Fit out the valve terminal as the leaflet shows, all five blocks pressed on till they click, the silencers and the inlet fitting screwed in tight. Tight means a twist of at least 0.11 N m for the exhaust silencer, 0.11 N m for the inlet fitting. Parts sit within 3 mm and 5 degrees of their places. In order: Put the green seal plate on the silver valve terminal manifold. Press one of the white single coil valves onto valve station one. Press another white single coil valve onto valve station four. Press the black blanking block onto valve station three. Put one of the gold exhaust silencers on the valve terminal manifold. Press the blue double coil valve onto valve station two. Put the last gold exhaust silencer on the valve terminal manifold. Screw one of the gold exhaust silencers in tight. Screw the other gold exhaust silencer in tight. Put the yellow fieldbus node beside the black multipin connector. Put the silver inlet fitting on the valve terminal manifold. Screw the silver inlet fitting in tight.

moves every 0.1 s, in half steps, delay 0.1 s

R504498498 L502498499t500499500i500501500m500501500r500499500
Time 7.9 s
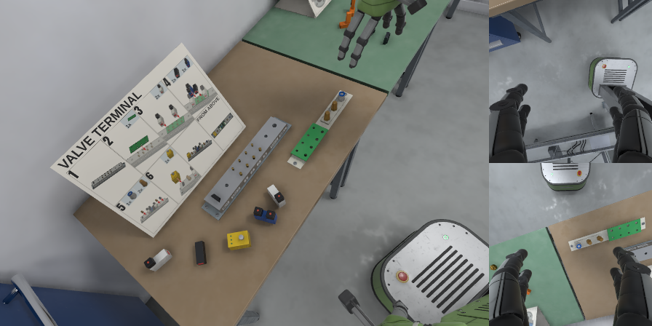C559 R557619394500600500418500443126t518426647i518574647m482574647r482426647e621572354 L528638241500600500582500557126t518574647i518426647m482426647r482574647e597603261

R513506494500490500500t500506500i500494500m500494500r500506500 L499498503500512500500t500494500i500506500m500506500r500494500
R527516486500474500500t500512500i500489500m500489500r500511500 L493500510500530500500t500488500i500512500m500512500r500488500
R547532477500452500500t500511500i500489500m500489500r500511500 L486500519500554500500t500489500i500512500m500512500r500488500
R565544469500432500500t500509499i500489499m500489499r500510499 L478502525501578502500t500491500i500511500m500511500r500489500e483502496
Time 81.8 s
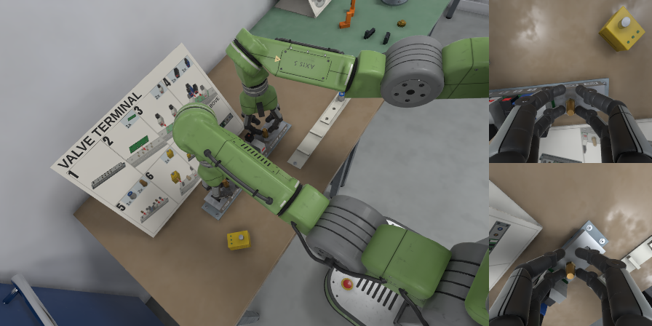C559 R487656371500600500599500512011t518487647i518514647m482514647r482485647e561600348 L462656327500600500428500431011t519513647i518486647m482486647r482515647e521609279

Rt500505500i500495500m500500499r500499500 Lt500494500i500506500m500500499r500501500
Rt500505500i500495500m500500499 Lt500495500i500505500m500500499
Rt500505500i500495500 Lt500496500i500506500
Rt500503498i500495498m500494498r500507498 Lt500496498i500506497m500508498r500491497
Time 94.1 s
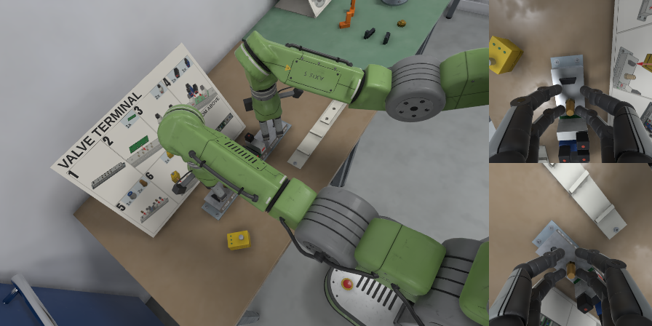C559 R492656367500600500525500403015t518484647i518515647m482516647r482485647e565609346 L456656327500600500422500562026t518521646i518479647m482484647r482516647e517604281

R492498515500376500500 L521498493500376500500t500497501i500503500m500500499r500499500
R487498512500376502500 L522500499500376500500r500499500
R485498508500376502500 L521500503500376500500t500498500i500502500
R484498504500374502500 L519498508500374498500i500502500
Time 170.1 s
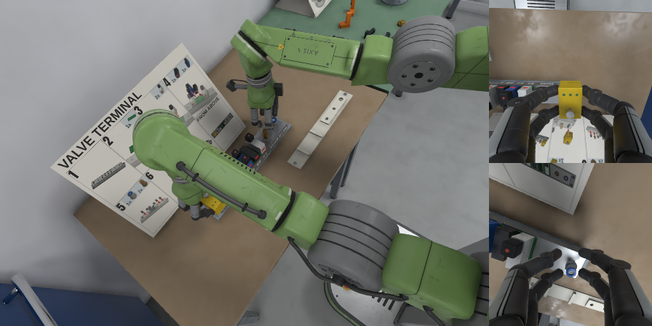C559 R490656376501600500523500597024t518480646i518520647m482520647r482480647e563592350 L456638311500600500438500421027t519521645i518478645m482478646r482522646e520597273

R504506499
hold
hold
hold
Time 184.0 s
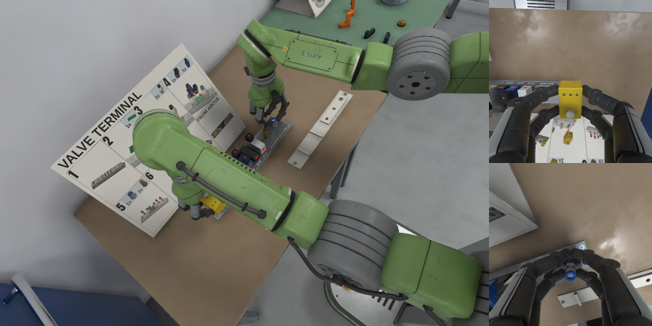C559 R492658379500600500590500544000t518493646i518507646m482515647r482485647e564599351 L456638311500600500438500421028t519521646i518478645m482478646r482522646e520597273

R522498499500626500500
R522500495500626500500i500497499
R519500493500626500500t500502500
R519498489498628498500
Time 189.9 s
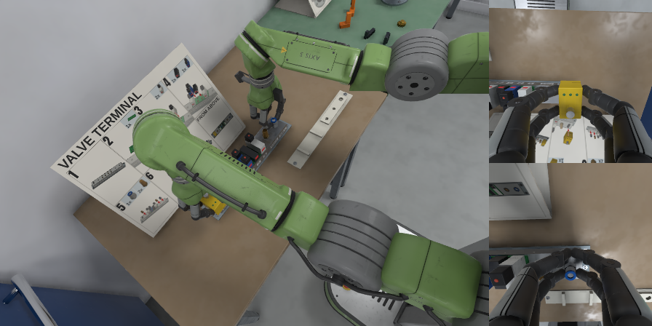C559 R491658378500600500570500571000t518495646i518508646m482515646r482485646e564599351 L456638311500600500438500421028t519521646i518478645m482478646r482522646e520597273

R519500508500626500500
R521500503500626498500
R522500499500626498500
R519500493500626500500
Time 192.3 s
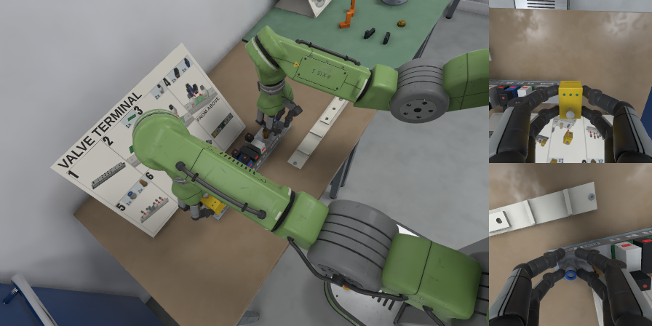C559 R497658372500600500430500429016t518484646i518516646m482517646r482483646e568613347 L456639311500600500438500421028t518522646i518478645m482478646r482522646e520597273

R512502513500382500500t500500501i500501501
R508500513500382500500
R502498516500384500500
R498498518500384500500
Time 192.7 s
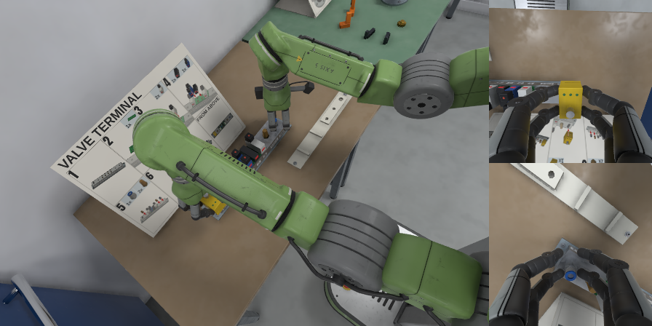C559 R499658375500600500505500400020t518482647i518518647m482518646r482482646e570611348 L456638311500600500438500421028t518522646i518478645m482478646r482522646e520597273

R496500517500384500500
R492498515500384502500
R489498511500384502500
R487496508500384502500
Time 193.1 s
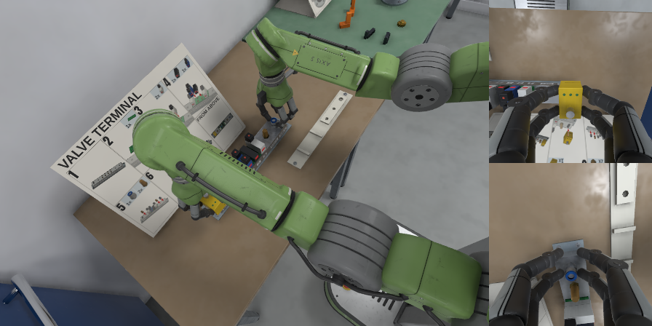C559 R498658378501600500569499428019t518483647i518518647m482518646r482482646e568607350 L456638311500600500438500421028t518522646i518478645m482478646r482522646e520597273

R486498504500384502500
R486498502502382502500
R486498498502384500500
R485498496500384500500
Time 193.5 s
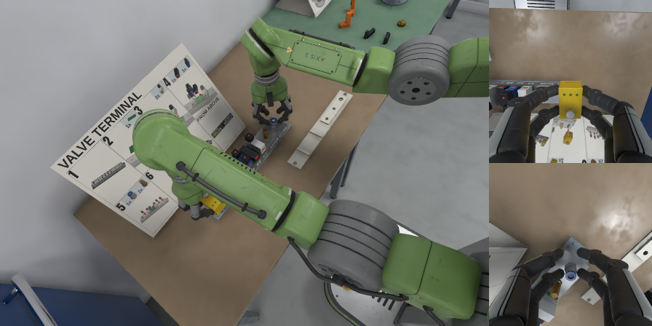C559 R494658379500600500599500512019t518483647i518518647m482518646r482482646e566603351 L456638311500600500438500421028t518522646i518478645m482478646r482522646e520597273

R487498492500384500500
R489498489500384502500
R492498485500384502500
R497502480498384500500
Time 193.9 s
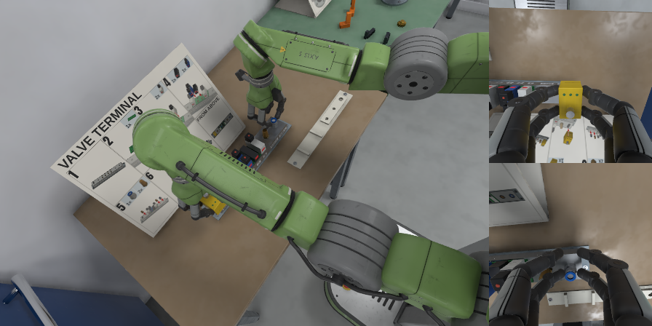C559 R490657378500600500559500581019t518483647i518518647m482518646r482484646e563598351 L456639311500600500438500421028t518522646i518478645m482478646r482522646e520597273

R500502484500408500500
R501498492500452500500
hold
hold
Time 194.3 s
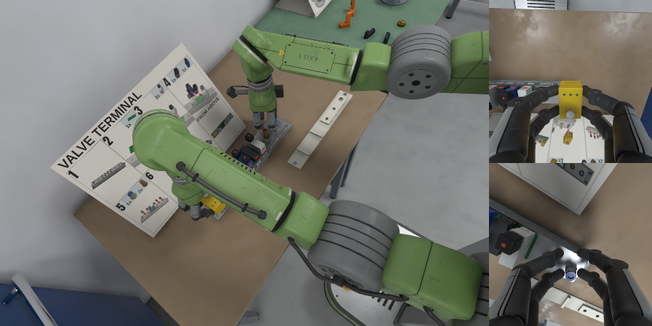C559 R490658375500600500510500599019t518483647i518518647m482518646r482482646e563596350 L456638310500600500438500421028t518522646i518478645m482478646r482522646e520597273

hold
R502498500500500502500t500506500i500494500m500495500r500504500
hold
Rt500506500i500494500m500495500r500504500
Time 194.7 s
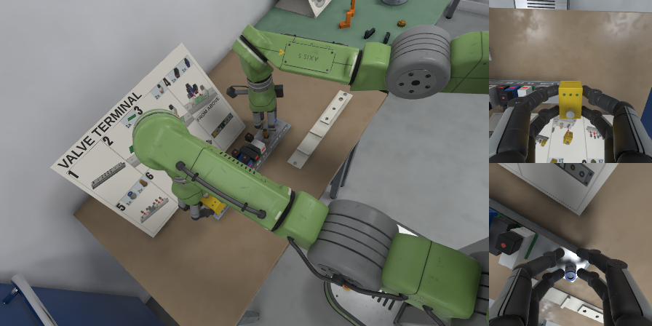C559 R490658375500600500510500599014t518486647i518515647m482516647r482483646e563596350 L456639311500600500438500421028t518522646i518478645m482478646r482522646e520597273

Rt500506500i500494500m500500499r500499500
Rt500506500i500494500m500500499r500499500
Rt500506500i500494500
Rt500503498i500494497m500494498r500506498
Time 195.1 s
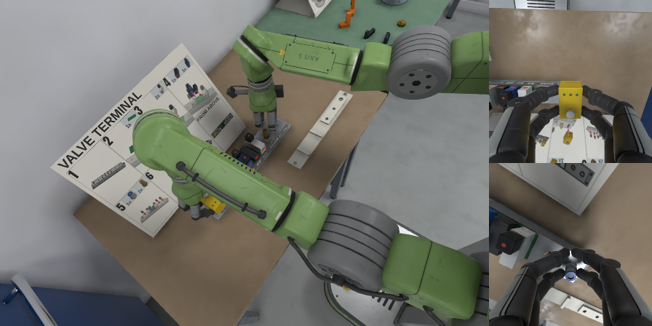C559 R490658375500600500511500599000t518493647i518508647m482516646r482483647e563597350 L456638311500600500438500421028t518522646i518478645m482478646r482522646e520597273

Rt500513493i500480489m500478491r500522491
R504498503500526500500t500517490i500474484m500472487r500528487
R506498511500570500500t500510495i500485492m500483493r500517493
R510498515500606500500t500502499i500496498m500493498r500506498
R514498514500618500500t500499499i500499499m500496499r500504499
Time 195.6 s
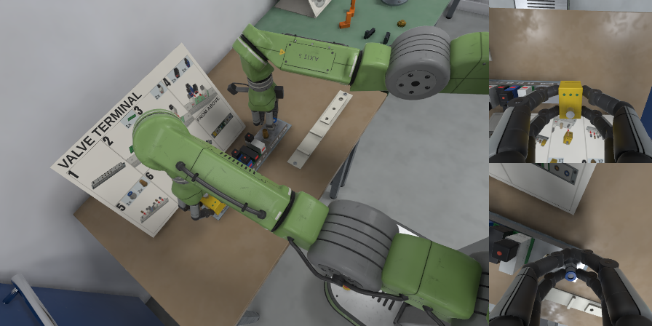C559 R490658376500600500531500595000t518495646i518506646m482514646r482486646e563597350 L456638311500600500438500421028t518522646i518478645m482478646r482522646e520597273

R516498512500620500500i500499499
R517500510500622500500
R519500508500622498500r500505498
R520500501500622498500
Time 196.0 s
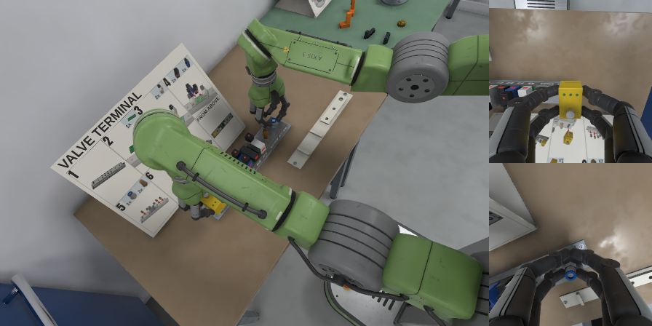C559 R493658379499600500592501540000t518493645i518507646m482515647r482485647e565601351 L456638311500600500438500421028t518522646i518478645m482478646r482522646e520597273

R520500497500620500500e514512496
R521500493500620500500i500498499e513514494 Le498496502
R519500491500620500500
R517500488500622498500t500502499
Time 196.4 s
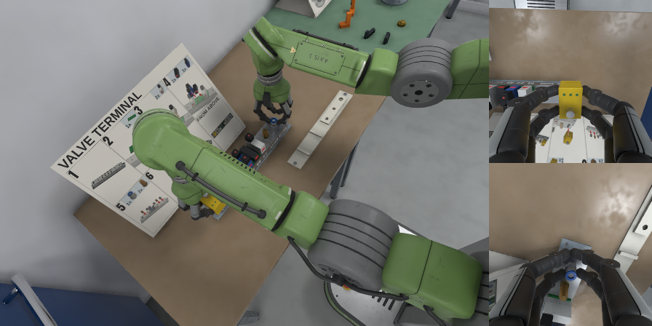C559 R496658379500600500590500457000t518493645i518507645m482515647r482485646e568605350 L456638311500600500438500421028t518522646i518478645m482478646r482522646e520597273

R512498484500620498500
R508500483500620500500t500503500i500497499
R506500481500620500500
R502498482500622500500
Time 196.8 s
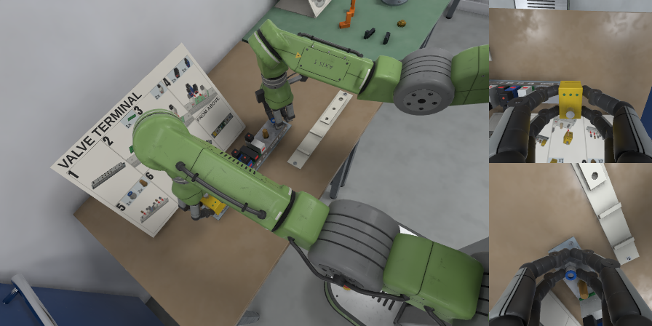C559 R499658376500600500528500404000t518493645i518507645m482515647r482485646e570609349 L456638311500600500438500421028t518522646i518478645m482478646r482522646e520597273

R498498482498620500500
R494500483498620500500
R492500485500620500500
R490500487500622500500
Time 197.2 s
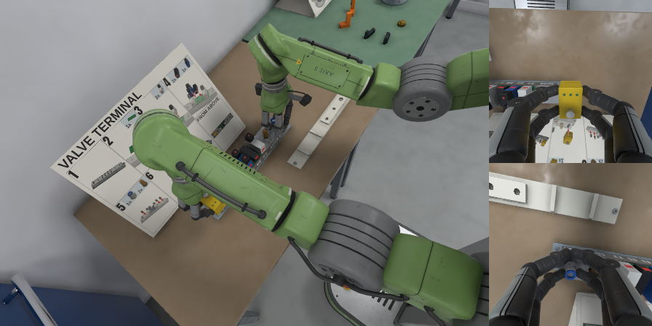C559 R498658372500600500446500416000t518494646i518507646m482514646r482485646e569612347 L456638311500600500438500421028t518522646i518478645m482478646r482522646e520597273

R489500491500596500500
R496498497500550500500
hold
hold
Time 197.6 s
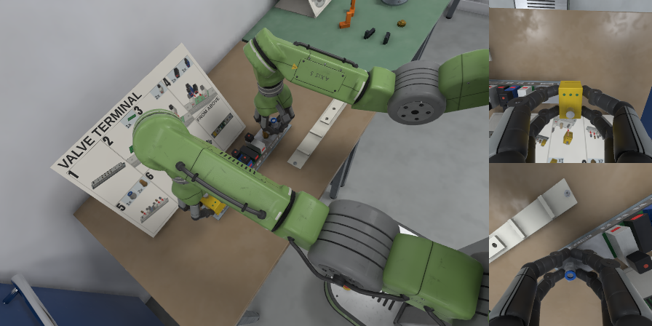C559 R496658371500600500407500464000t518494646i518507646m482515646r482484646e567614347 L456638311500600500438500421028t518522646i518478645m482478646r482522646e520597273

hold
Rt500501499i500498499r500504498
R504500501500490500500t500496500i500503500m500499499r500502499
R509500505500450500500t500490501i500509501m500502500r500499500
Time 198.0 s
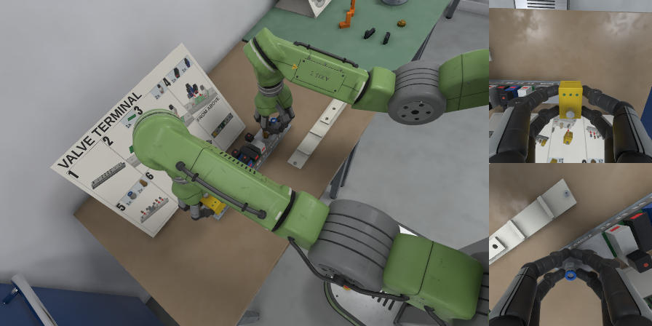C559 R496658371500600500406500465000t518493646i518507646m482515646r482485646e567614347 L456638311500600500438500421028t518522646i518478645m482478646r482522646e520597273

R513498508500408500500t500489501i500510501m500503500r500498500
R516498512500384500500r500498500
R514498514500380500500t500497500
R512502513500380498500i500502500
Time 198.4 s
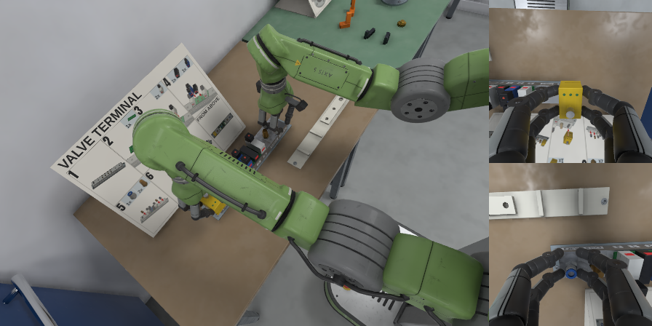C559 R498658373500600500446500416018t518482647i518516647m482516646r482483646e569613347 L456638311500600500438500421028t518522646i518478645m482478646r482522646e520597273

R508500513500378498500
R502498518500378500500
R498498518500380502500
R494498517500380502500
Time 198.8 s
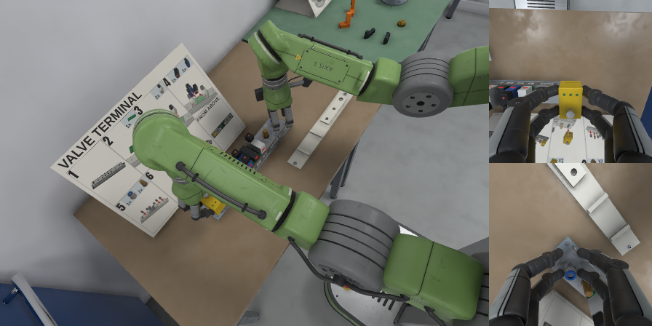C559 R499658376500600500527499404020t518482647i518518647m482518646r482482646e569610349 L456638310500600500438500421028t518522646i518478645m482478646r482522646e520597273

R490498513500378500500
R487498512502380500500
R489498508502388502500
R493498505500428502500
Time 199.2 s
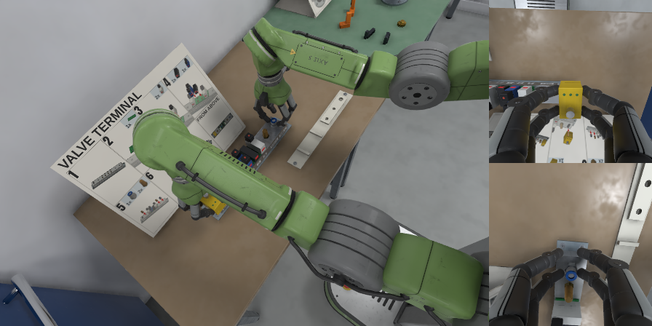C559 R496658379501600500590499457020t518482647i518518647m482518646r482482646e567606350 L456638311500600500438500421028t518522646i518478645m482478646r482522646e520597273

R498498500500470502500
R502498500
R504498499
Rt500503500i500497500m500498500r500502500
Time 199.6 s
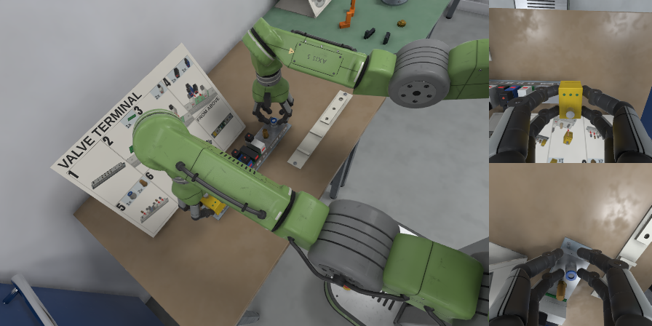C559 R495658379500600500598500479020t518482647i518518647m482518646r482482646e567605350 L456638311500600500438500421028t518522646i518478645m482478646r482522646e520597273

Rt500506500i500495500m500495500r500504500
Ri500495500r500504500
Rt500506500i500495500m500501500r500504500
Rt500505500i500495500m500501500r500499500
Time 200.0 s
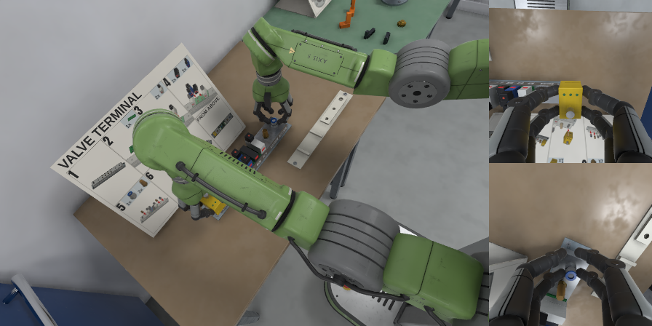C559 R495658379500600500598500478010t518488647i518513647m482516647r482484647e567605350 L456638311500600500438500421028t518522646i518478645m482478646r482522646e520597273

Rt500505500i500495500r500499500
Rt500505500i500495500 Li499531486m499531486r499468485
Rt500504500i500495500
Rt500504498i500495498m500493498r500506498
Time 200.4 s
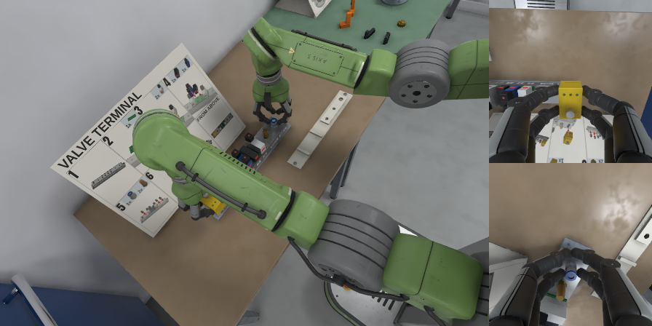C559 R495658379500600500598500478000t518494647i518508647m482517647r482484647e567605350 L456638311500600500438500421028t518521646i518478645m482478646r482522646e520597273

Rt500514492i500480488m500478490r500522490
R504498499500508500500t500518489i500474484m500472486r500528486
R510498497500550500500t500510495i500484492m500483493r500517493
R515498494500594500500t500502499i500495498m500493498r500506498e510506497
R519498487500620500500t500499499i500499499m500496499r500503499e509512495
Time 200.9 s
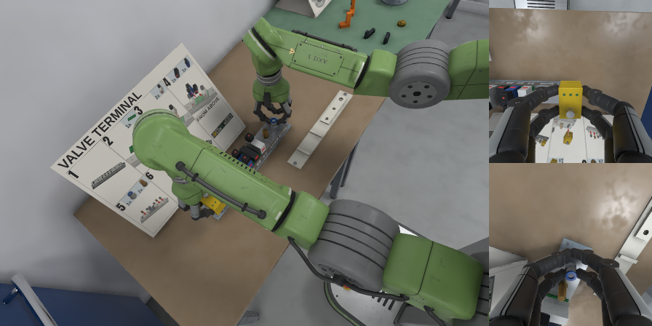C559 R496658379500600500594500466000t518496646i518506646m482515646r482486646e567605350 L456638311500600500438500421028t518521646i518478645m482478646r482522646e520597273

R516500486500618500500
R509500491500578500500
hold
R502498500
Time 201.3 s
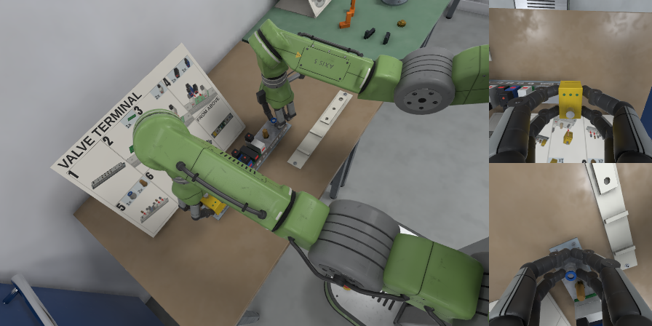C559 R498658377500600501546501411000t518493645i518507646m482515646r482485646e570608349 L456638310500600500438500421028t518521646i518478645m482478646r482522646e520597273

R502498500498500500500
hold
R502498500500500500500
hold
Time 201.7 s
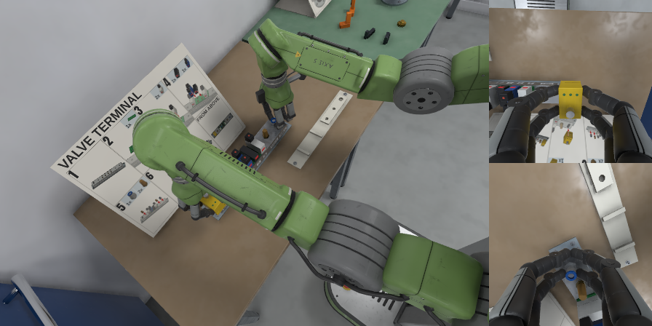C559 R498658377500600500544500410000t518493645i518507646m482515646r482485646e569608349 L456638311500600500438500421028t518521646i518478645m482478646r482522646e520597273

hold
hold
Rt500502499i500497499
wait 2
Rt500502500 Li499531486m499531486r499468485
Rt500503500 Li499531486m499531486r499468485
Ri500497499 Li499531486m499531486r499468485
Li499531486m499531486r499468485
R502500500500498500500t500499500i500499500m500497499r500503499 Lt501478491i499531486m499531486r499468485
Rt500492500i500506500m500501499r500499499 Li499531486m499531486r499468485
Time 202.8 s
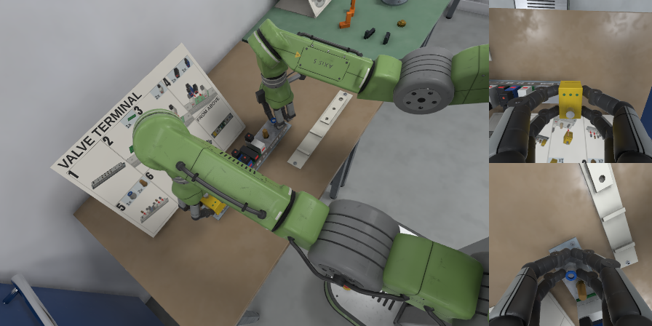C559 R498658377500600500545500411000t518494646i518507646m482515646r482485646e569608349 L456638311500600500438500421028t518521646i518478645m482478646r482522646e520597273

R502498500500498500500t500487500i500512500m500504500r500495500 Li499531486m499531486r499468485
R502496500t500488500i500512500m500504500 Lt500478491i499531486m499531486r499468485
R500480500500504500500i500509501m500504501r500496501 Li499531486m499531486r499468485
R498460498500512500500i500504501 Li499531486m499531486r499468485
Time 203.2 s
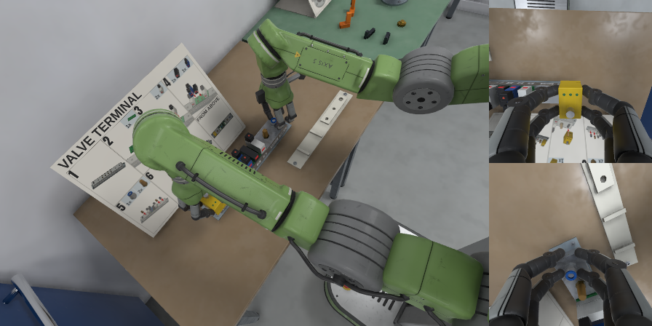C559 R498658377500600500546500411018t518483646i518516646m482518646r482482646e569608349 L456638311500600500438500421028t519521646i518478645m482478646r482522646e520597273

R488456498500540500500m500501500 Li499531486m499531486r499469485
R475470495500572500500 Li499531486m499531486r499469485
R467492496500588500500 Li499531486m499531486r499469485
R467508496500584500500 Li499531486m499531486r499469485
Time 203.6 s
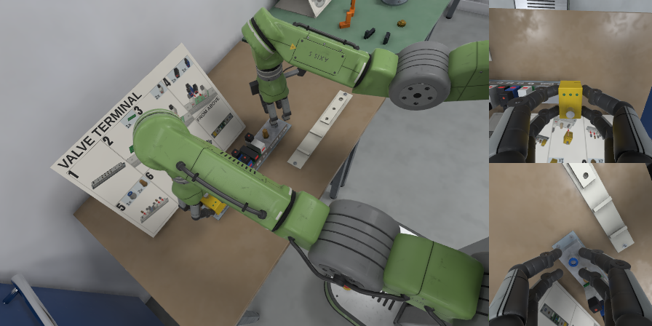C559 R495651377500600500520500402024t518480646i518520647m482520647r482480647e566605350 L456638310500600500438500421028t519521646i518478645m482478646r482522646e520597273

R477524497500560500500 Li499531486m499531486r499469485
R490534497500532502500 Li499531486m499531486r499469485
R500530498500512502500 Li499531486m499531486r499469485
R504518499
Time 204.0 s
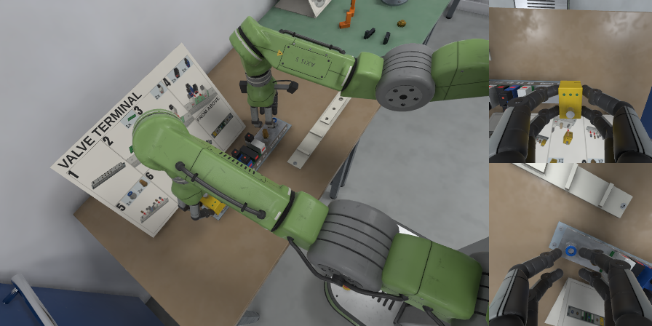C559 R490655376501600500477500403024t518480646i518520647m482520647r482480647e561606350 L456639311500600500438500421028t519521646i518478645m482478646r482522646e520597273

hold
R504502499
hold
hold
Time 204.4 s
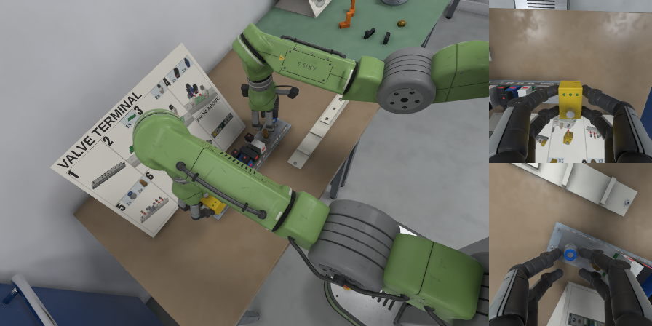C559 R490658376500600500475500403024t518480646i518520647m482520647r482480647e562608350 L456638311500600500438500421028t519521646i518478645m482478646r482522646e520597273

hold
Rt500504500i500495500m500496500r500505500
Rm500495500
Rt500504500i500494500r500506500
Rt500504500i500494500m500495500r500506500
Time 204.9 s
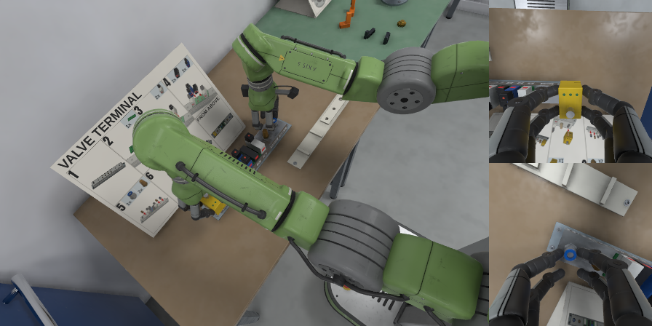C559 R490658376500600500476500403017t518483646i518517647m482517647r482484647e562608350 L456638311500600500438500421028t519521646i518478645m482478646r482522646e520597273

Rt500504501i500499500m500495500r500505500
Rt500499500m500495500r500506500
Rm500495500r500506500
Ri500499499m500495500r500506500
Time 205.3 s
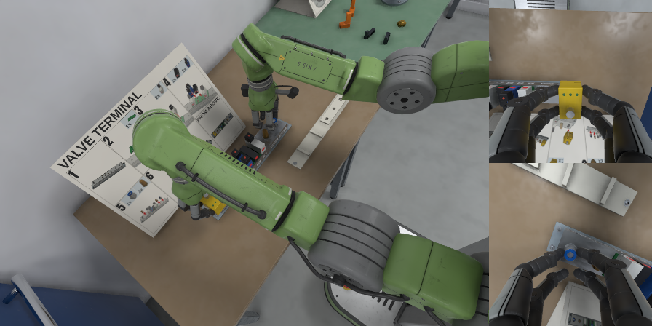C559 R490658376500600500476500403016t518485647i518516648m482512647r482489647e562608350 L456638310500600500438500421028t519521646i518478645m482478646r482522646e520597273

Rm500495500r500505500
Rm500495500
Rt500510496i500484493m500486493r500515492
Rt500523489i500466481m500469479r500532478
Rt500533480i500454466m500457463r500544461
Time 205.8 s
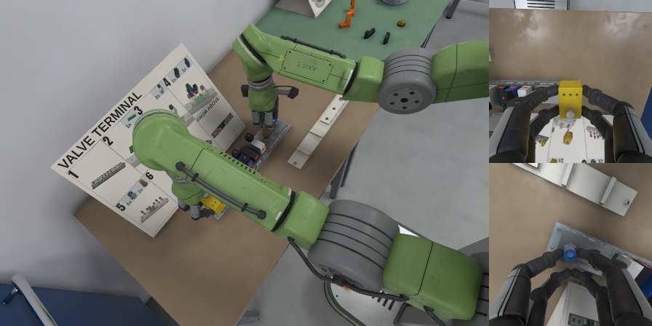C559 R490658376500600500476500403015t518484646i518515646m482507647r482495647e562608350 L456638310500600500438500421028t519521646i518478645m482478646r482522646e520597273

Rt500532480i500454466
Rr500543462
Rt500532480m500458465r500543463
R502498500500502500500
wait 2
